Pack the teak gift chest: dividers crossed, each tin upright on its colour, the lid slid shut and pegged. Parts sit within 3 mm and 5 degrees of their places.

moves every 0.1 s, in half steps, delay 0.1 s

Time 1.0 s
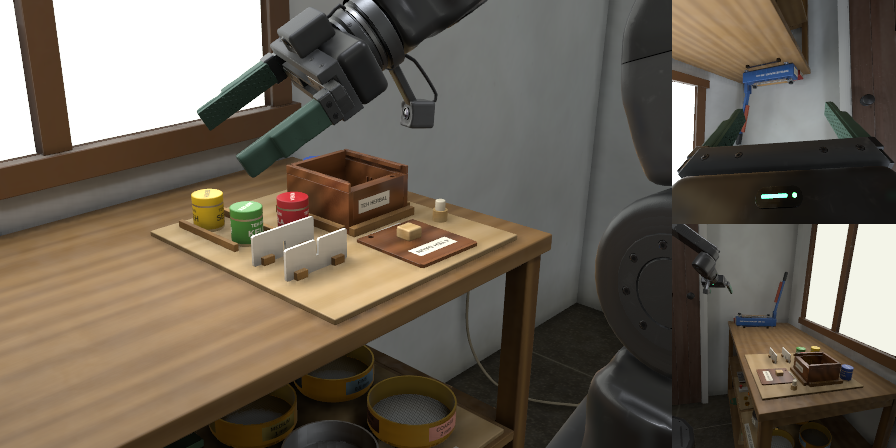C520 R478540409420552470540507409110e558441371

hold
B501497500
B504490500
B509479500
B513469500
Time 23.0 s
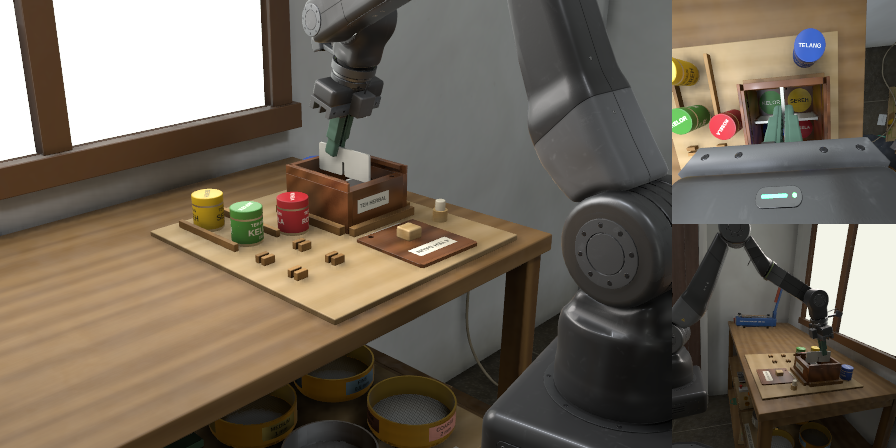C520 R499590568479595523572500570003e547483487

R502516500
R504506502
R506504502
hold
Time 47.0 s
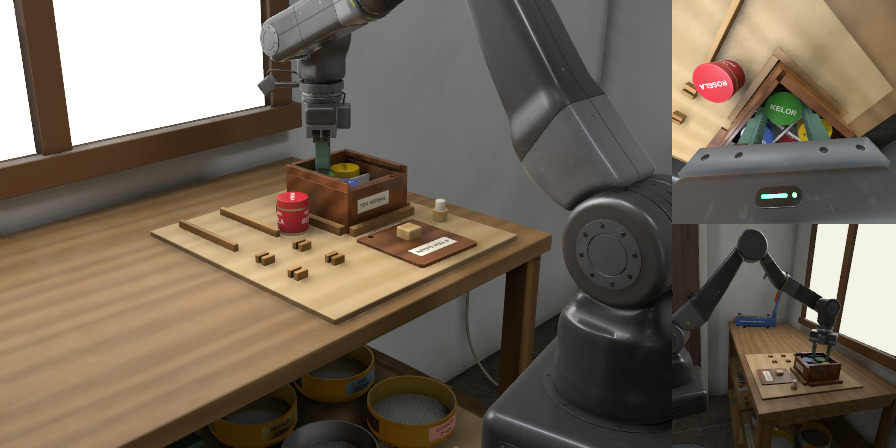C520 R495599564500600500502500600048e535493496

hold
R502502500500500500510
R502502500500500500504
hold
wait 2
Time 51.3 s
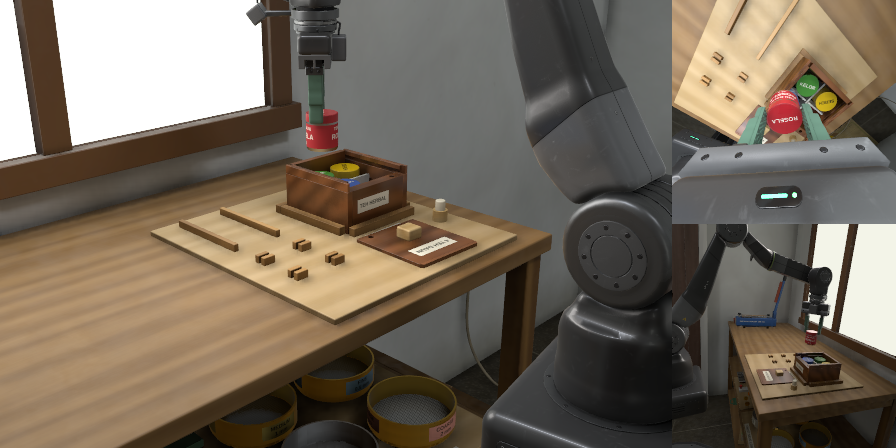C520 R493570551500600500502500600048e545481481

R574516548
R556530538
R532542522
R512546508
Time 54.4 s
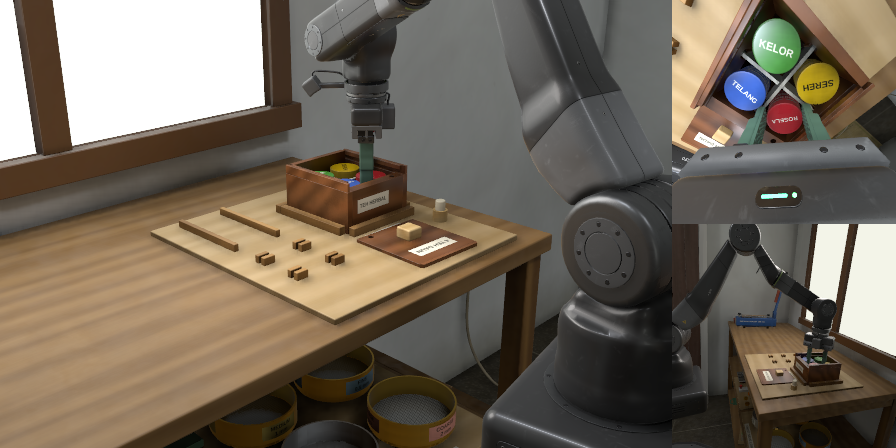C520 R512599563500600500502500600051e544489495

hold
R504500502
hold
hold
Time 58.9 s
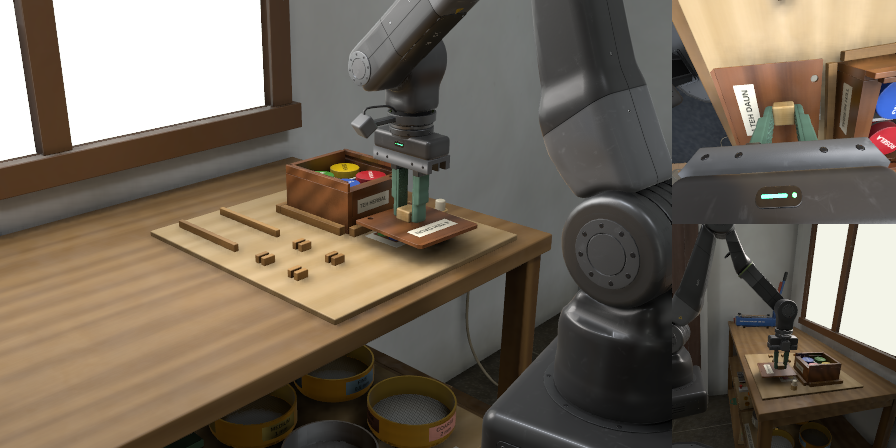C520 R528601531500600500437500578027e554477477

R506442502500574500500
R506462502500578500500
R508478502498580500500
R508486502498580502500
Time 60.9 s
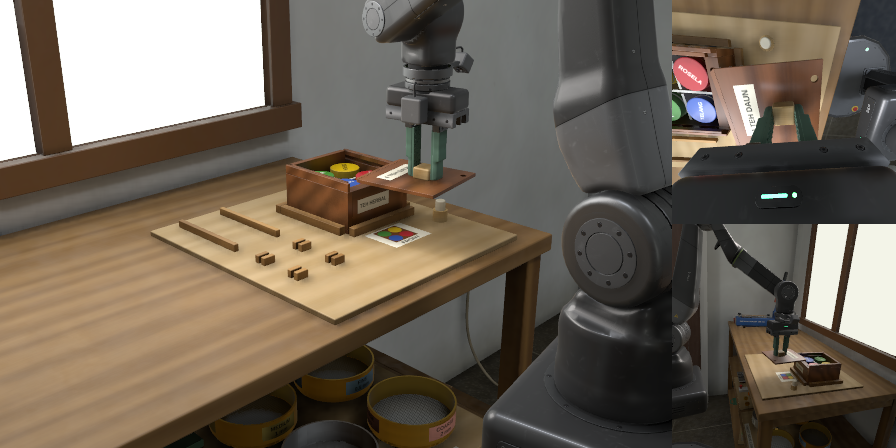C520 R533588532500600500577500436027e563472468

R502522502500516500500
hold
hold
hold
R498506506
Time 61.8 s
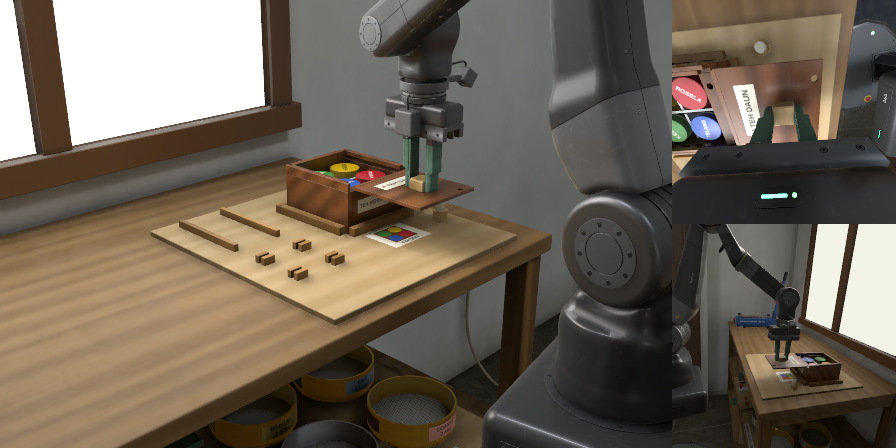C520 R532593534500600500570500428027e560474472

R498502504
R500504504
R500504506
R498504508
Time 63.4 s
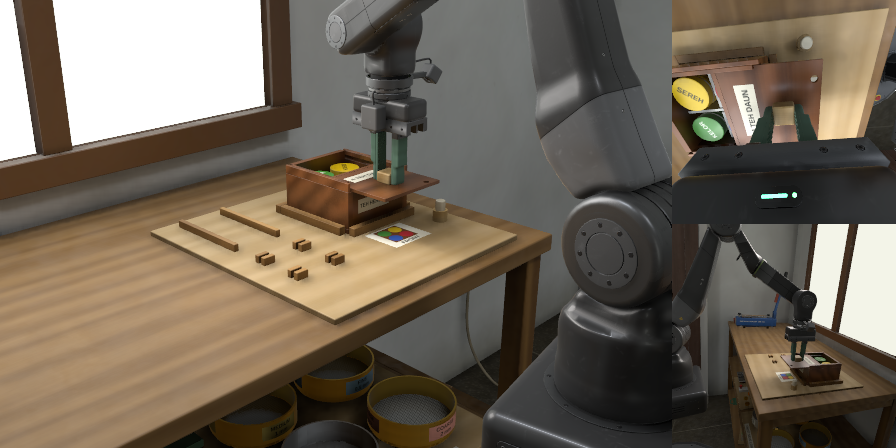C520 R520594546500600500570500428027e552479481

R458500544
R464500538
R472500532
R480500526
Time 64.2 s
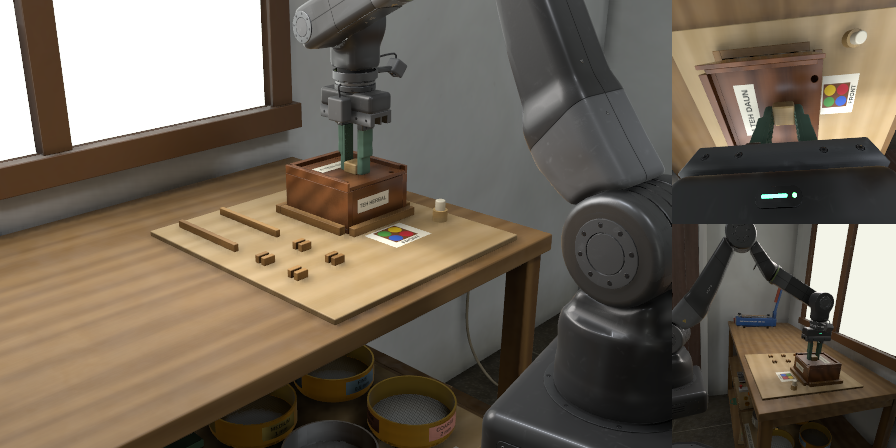C520 R508594559500600500570500429027e544486491

R500502502500500500515
hold
hold
hold
hold
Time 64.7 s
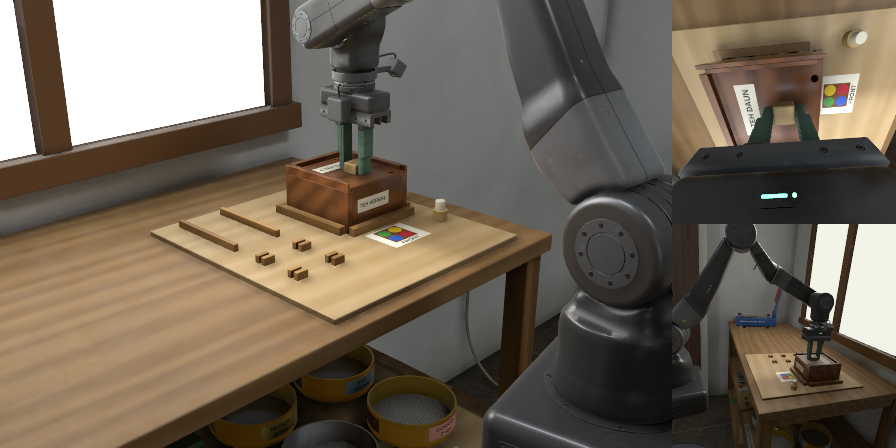C520 R507594559500600500570500429041e544486491

hold
hold
hold
R506474502
R514450500504496502492
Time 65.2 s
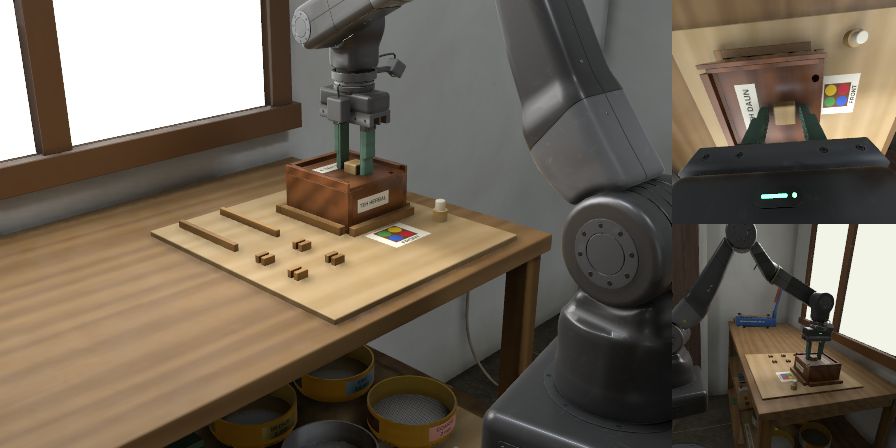C520 R508593559500600500570500429042e544486491

R542458496520482508500
R572482492534468512500
R588492488536462506500
R592498486530460494500
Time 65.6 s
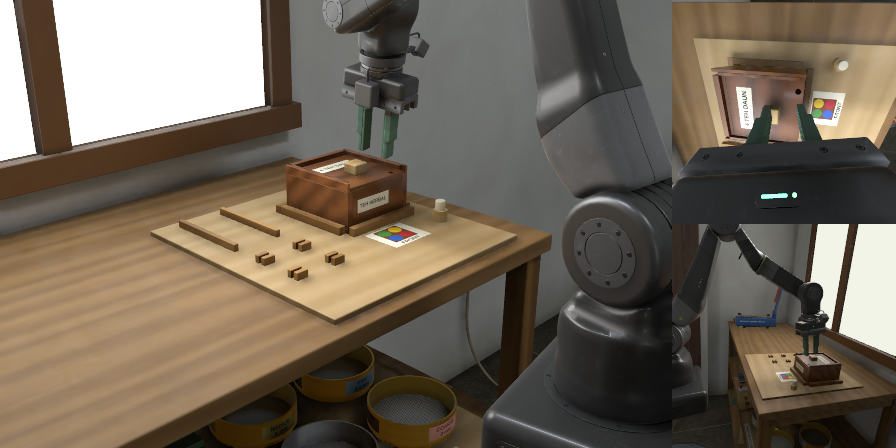C520 R518586558493598517580515442034e553479481

R594508486520462478500
R594520484510466468500
R572548488504476472500
R546570494500486480500
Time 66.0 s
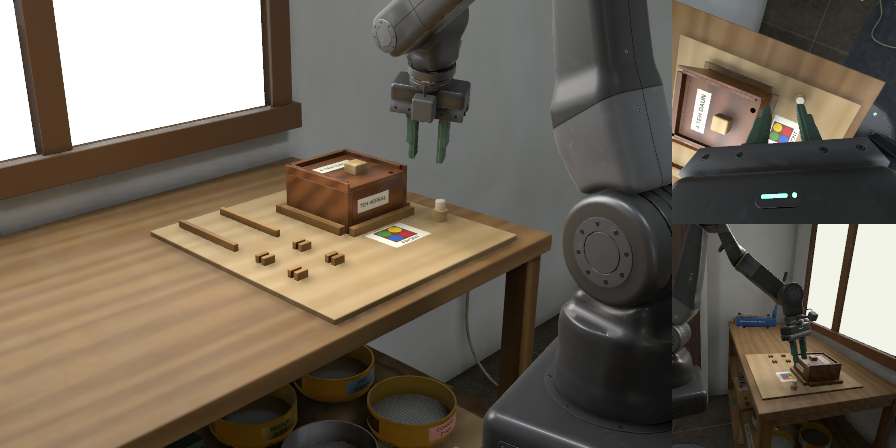C520 R536587554501596528594509466034e562474473

R522572498500494488500
R508556500500498496500
R504532500
R504512500
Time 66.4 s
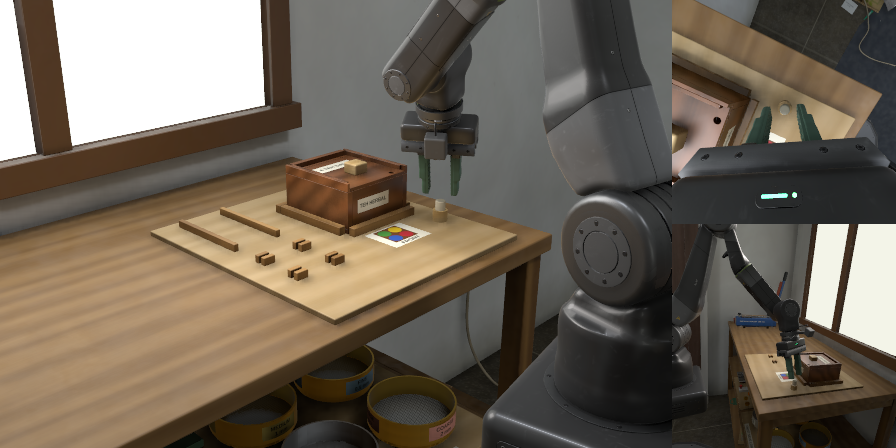C520 R542602553508596528596500473034e558477480

hold
hold
R500510502
R500520500
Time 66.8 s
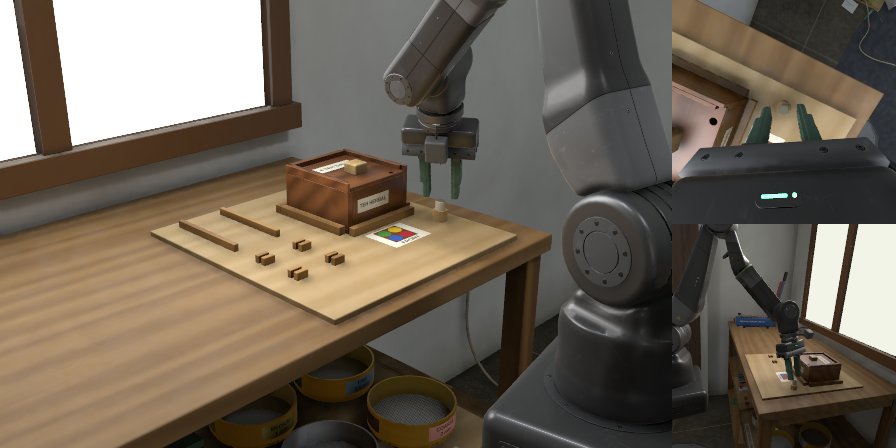C520 R542602553508596529596500473034e557478481

R502526500
R502522502
R502514502
hold
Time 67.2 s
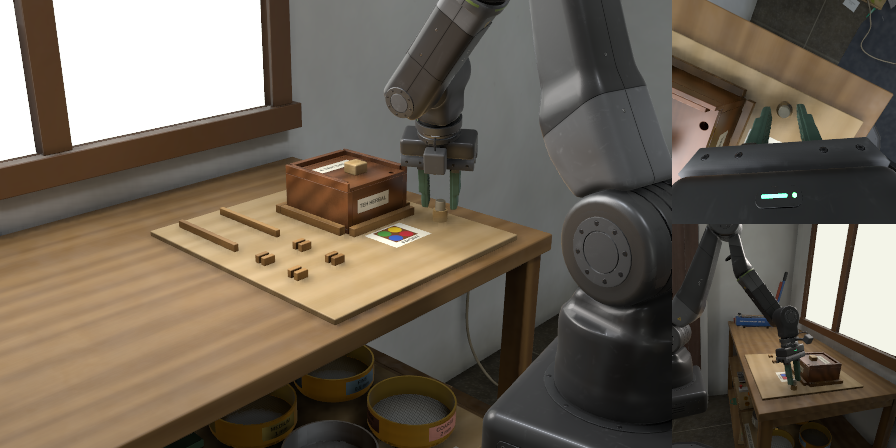C520 R541607553508596528596500473034e555479484

hold
R502502500500500500466
hold
hold
hold
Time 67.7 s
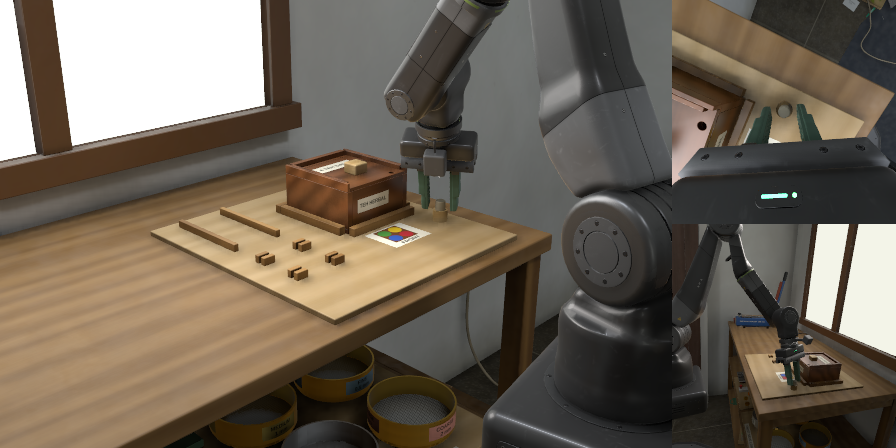C520 R541607553508595529596500472034e555479484

hold
hold
hold
hold
R502478502
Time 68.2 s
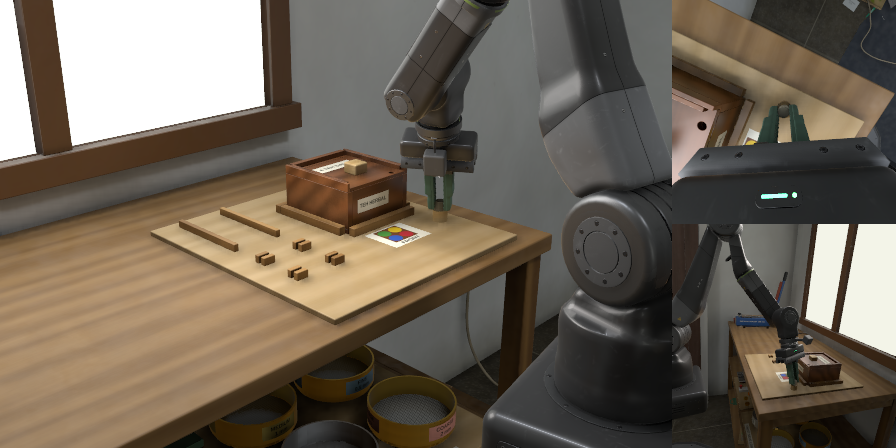C520 R541607553508595529596500472014e555479484

R502454502
R502434502
R498424504
R486416506
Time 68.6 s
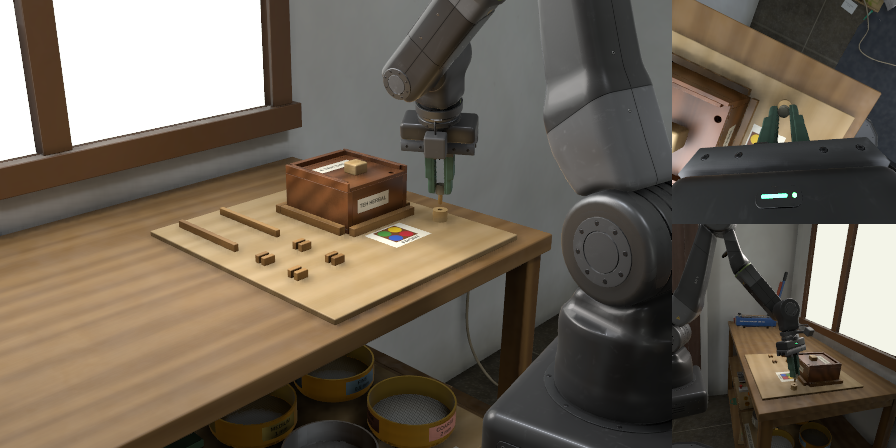C520 R541598553508595529596500473014e559476478

R472416508
R448438516
R428466522
R428498522
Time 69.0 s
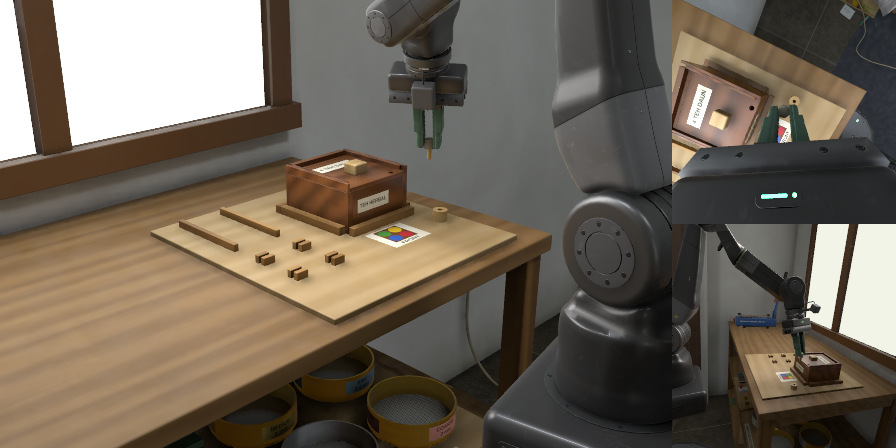C520 R535581555508595529596500473014e562474471

R444520516
R470534510
R492536504
R502524500
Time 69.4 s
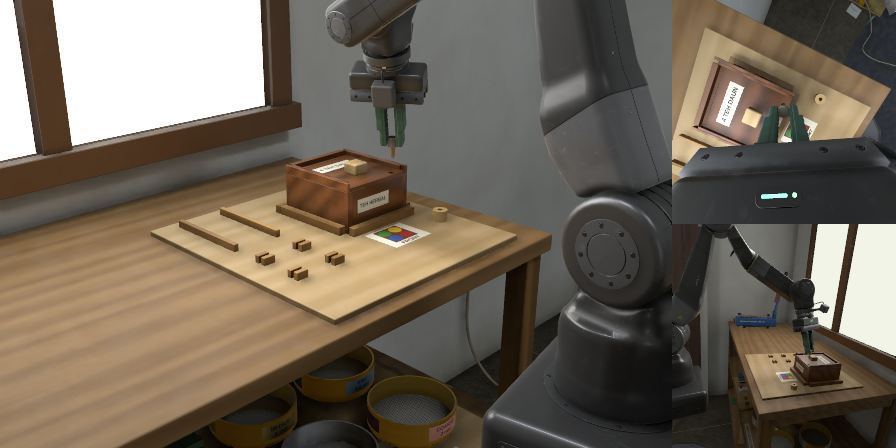C520 R522583558509596528596500472014e554477476

R504510500
hold
hold
R502508502
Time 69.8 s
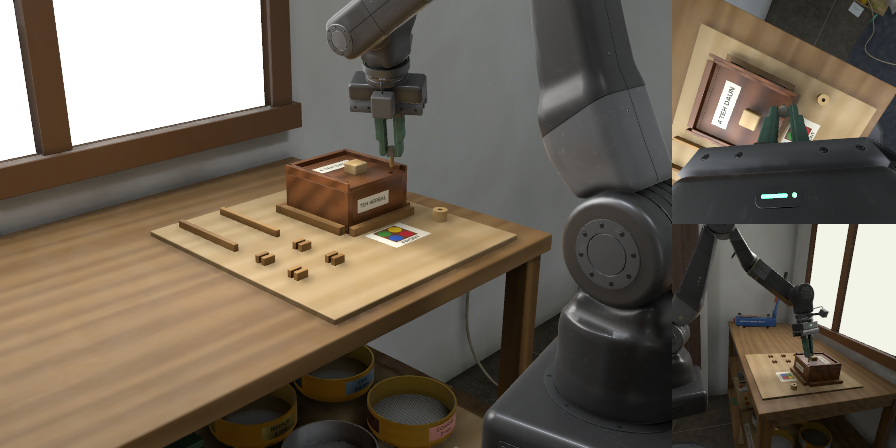C520 R522586558508595529596500473014e553477477

R502516502
R502518502
R502516502
R502516500
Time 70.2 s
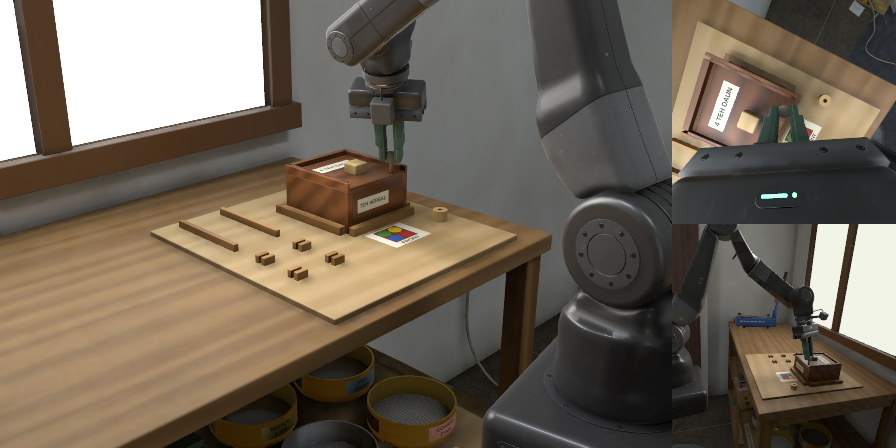C520 R522589558508595529596500472014e552478479

R502518500
R502518500
R502518502
R504512502
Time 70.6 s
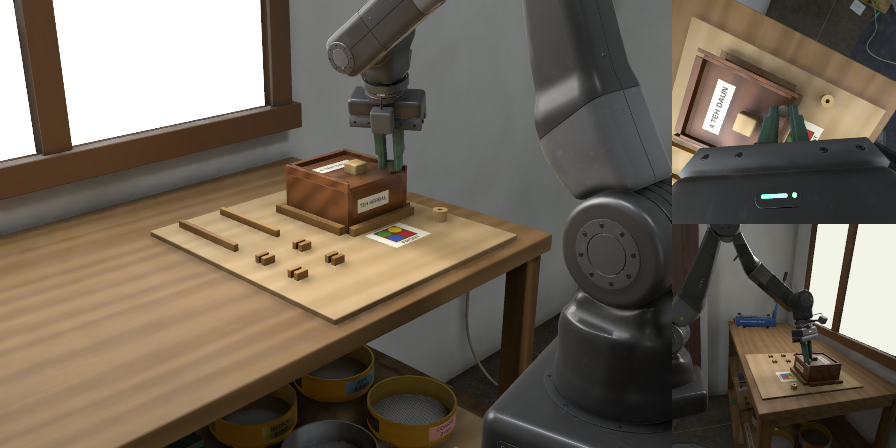C520 R522593558508596528596500473014e551479480

hold
hold
R502504500500500500511
hold
hold
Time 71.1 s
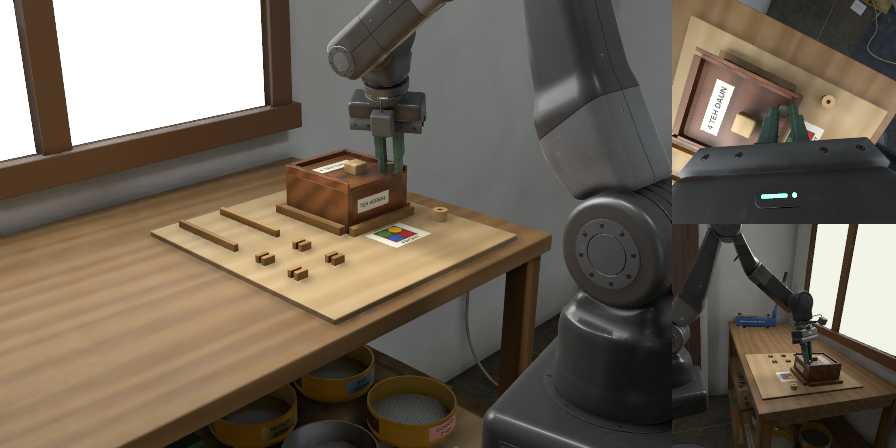C520 R522593558508595529596500473014e551479481

hold
hold
hold
R504500502
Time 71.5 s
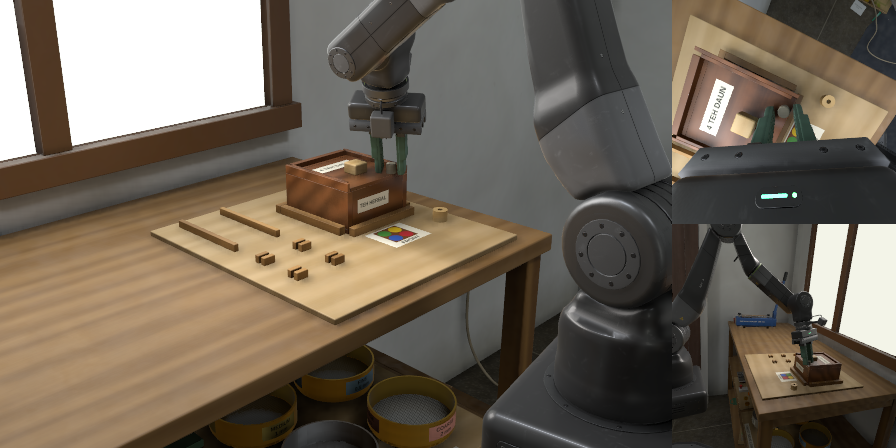C520 R522594558508595529596500473025e551479481

hold
hold
hold
R502480500
R502458500
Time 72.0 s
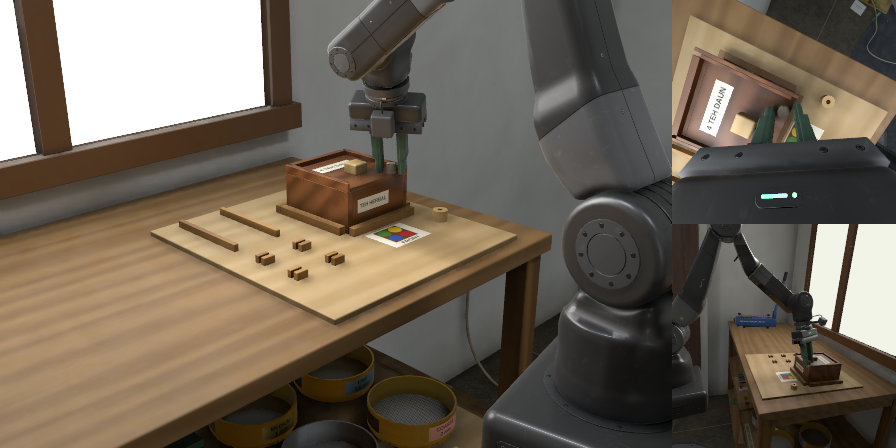C520 R522593558508595529596500473025e551479481

R504444494500498508500
R506440486498498514540
R510434478498498520540
R510434476498496522540
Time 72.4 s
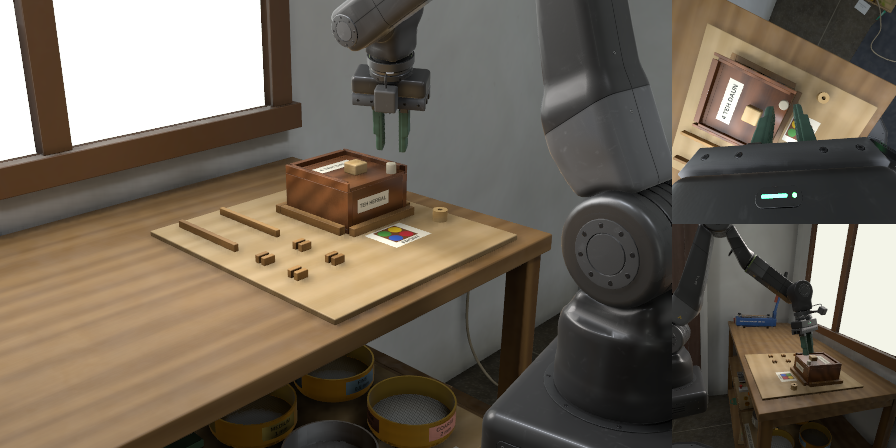C520 R522582557503596529596505473025e557475474

R510444478496496522540
R508458484498498518530
R506476494
R502494498498500502500
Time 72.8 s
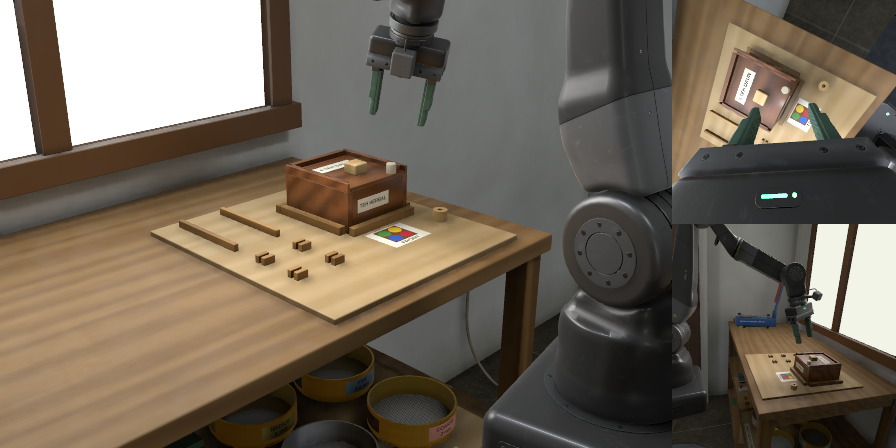C520 R524569552487595528595520476065e567471464

hold
hold
hold
hold
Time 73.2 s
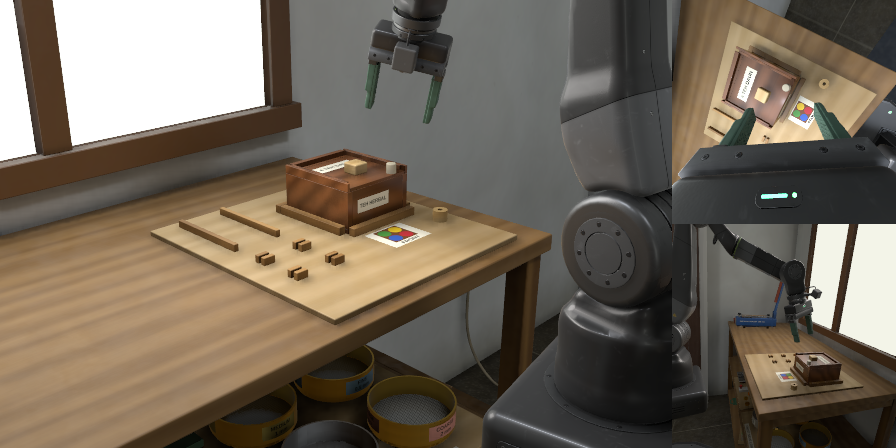C520 R524568551486595527595520475080e567471463

hold
hold
hold
hold
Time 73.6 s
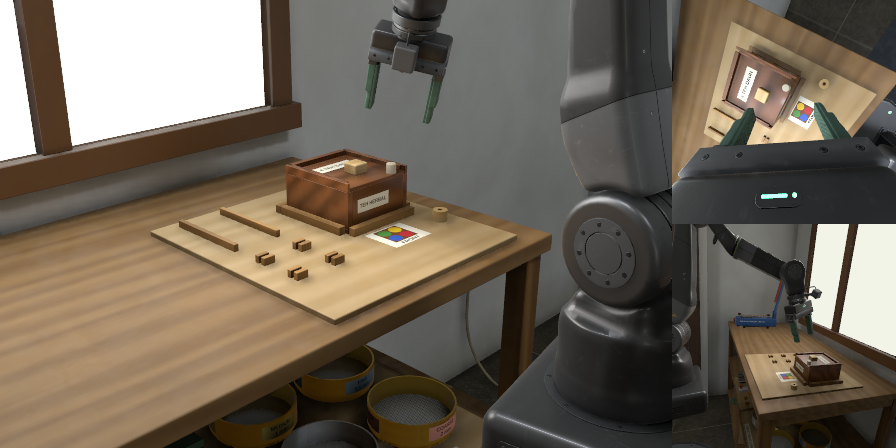C520 R524568551486595527595520475080e567471463

hold
hold
hold
hold
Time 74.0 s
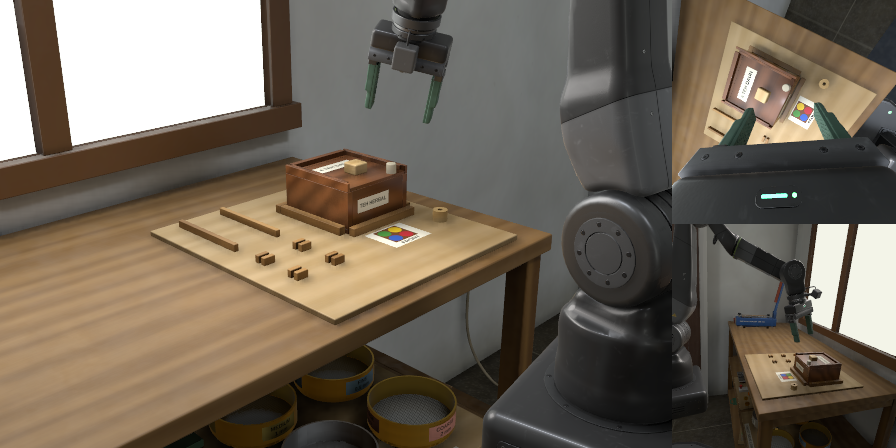C520 R524568551486595527595520475080e567471463

done
